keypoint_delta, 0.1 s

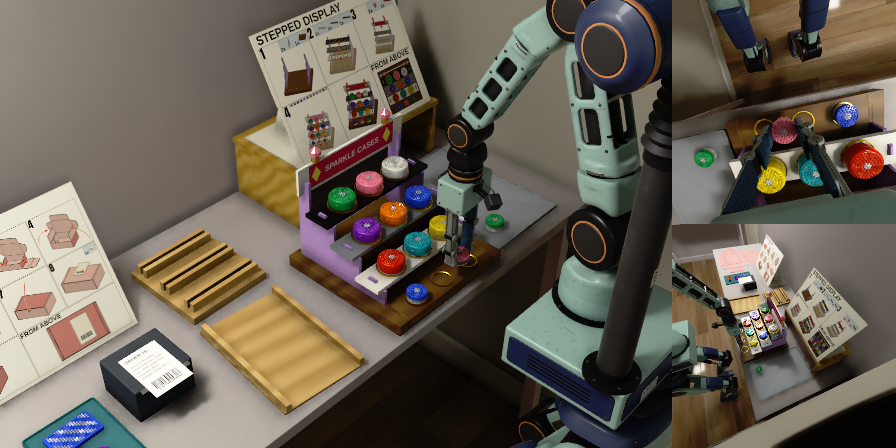R 233 1118 1378, 1 100 1, -67 1 -74, 39. Base. Camera 1206, -1 61 79, 100 1 0

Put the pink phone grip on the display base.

R474506483496500495500500505
